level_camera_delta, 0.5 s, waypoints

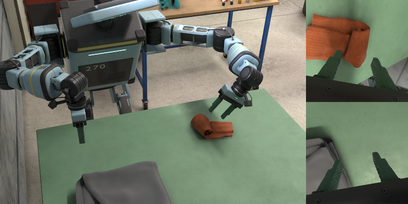R -264 927 1075, 2 100 -9, -24 9 97, 61. L 272 999 1299, -58 81 -8, -81 -58 -10, 60. Base. Camera 1091, 0 59 81, 100 0 0

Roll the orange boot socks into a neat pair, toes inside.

R500500500 L458496493508495446500 B500500500
